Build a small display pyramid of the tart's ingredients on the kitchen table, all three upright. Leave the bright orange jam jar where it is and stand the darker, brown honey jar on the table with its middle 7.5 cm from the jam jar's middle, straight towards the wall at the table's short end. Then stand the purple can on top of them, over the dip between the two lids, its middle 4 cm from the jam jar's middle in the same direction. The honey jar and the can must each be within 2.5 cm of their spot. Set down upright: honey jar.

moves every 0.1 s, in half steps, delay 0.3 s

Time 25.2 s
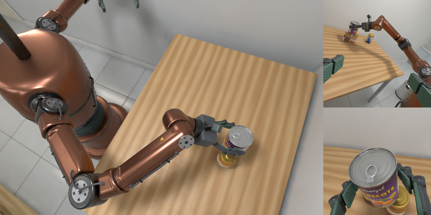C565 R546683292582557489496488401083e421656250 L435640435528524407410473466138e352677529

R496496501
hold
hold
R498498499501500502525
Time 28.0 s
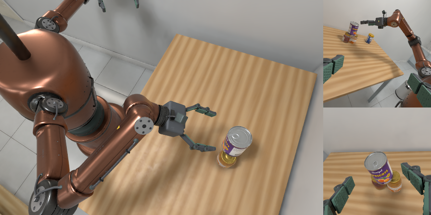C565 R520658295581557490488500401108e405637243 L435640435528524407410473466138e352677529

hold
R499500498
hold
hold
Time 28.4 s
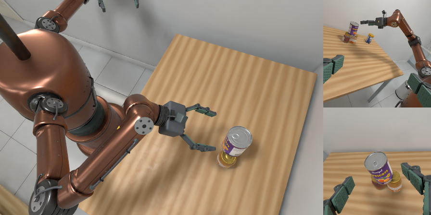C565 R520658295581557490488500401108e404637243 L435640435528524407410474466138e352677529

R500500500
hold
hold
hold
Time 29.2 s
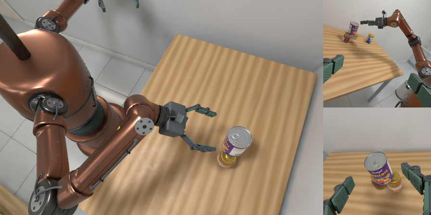C565 R520658295581557490488500401108e404637243 L435640435528524407410474466138e352677529

hold
hold
hold
hold
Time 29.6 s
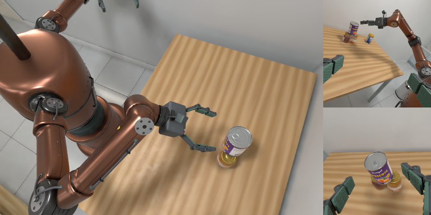C565 R520658295581557490488500401108e404637243 L435640435528524407410474466138e352677529

hold
hold
hold
hold
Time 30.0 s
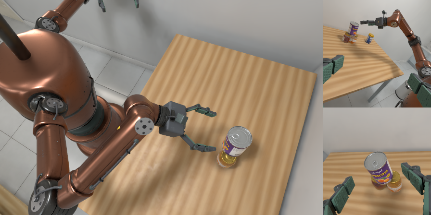C565 R520658295581557490488500401108e404637243 L435640435528524407410474466138e352677529

done
